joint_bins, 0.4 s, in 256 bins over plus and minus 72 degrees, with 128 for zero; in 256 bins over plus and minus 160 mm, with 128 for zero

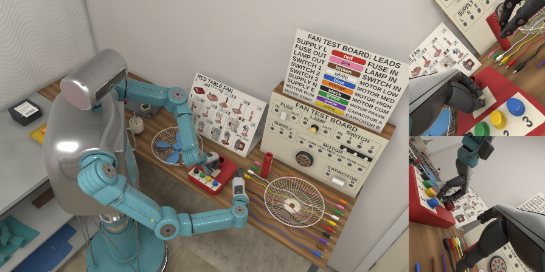R joints 42 14 -17 53 102 -65 -107, 594 -94 92, 40 59 -70, 1 76 65, 96, tips 15 -12 123, 21 106 124, 4 106 125. L joints 80 3 -108 84 42 -98 134, 490 35 55, 9 3 -100, -73 -68 -9, 8, tips 15 -38 124, 21 -61 125, 5 -61 125. Torso joints 350. Base. Camera 265 -932 1281, 13 69 -71, 99 -16 2

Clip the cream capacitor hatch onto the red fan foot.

128 128 128 128 128 128 128 255 128 128 128 128 128 128 128 128 128 128 127 127 129 127 127 128 26 126 136 130 128 121 130 128 123 130 128 128 128 128
